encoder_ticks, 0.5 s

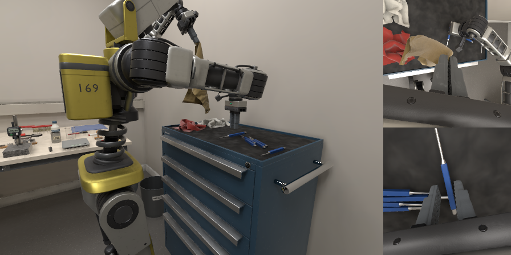R joints 82 11 -79 67 -101 95 -113, 527 -37 449, 0 0 -100, 22 97 0, 22. L joints 125 37 -68 76 -69 107 -139, 443 162 855, 34 -37 -87, -26 -92 29, 2. Torso joints 484. Base. Camera -117 -626 614, 55 81 -20, 83 -56 0
2980,2172,1151,2805,899,3135,765,22,3474,2471,1276,2912,1260,3261,468,2,484,0,0,2048

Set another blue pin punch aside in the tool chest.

2956,2198,1121,2888,836,3087,842,22,3474,2470,1276,2912,1259,3261,469,0,484,0,0,2048
